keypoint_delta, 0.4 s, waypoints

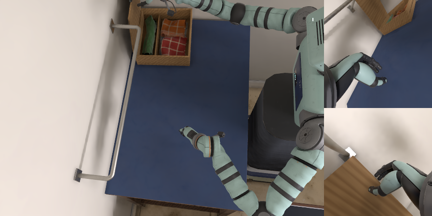R -204 996 905, -76 65 7, -65 -76 5, 29, tips 12 18 104, 18 60 105, 3 60 105. L 3 1242 379, -10 99 9, 73 14 -67, 24, tips 13 -21 105, 18 -58 105, 3 -58 105. Base. Camera 1364, -8 92 38, 100 9 0

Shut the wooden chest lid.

R501497500503503499497496499t500500500i500500500m500500500 L500500500504501497497499503t500500500i500500499 B500500500
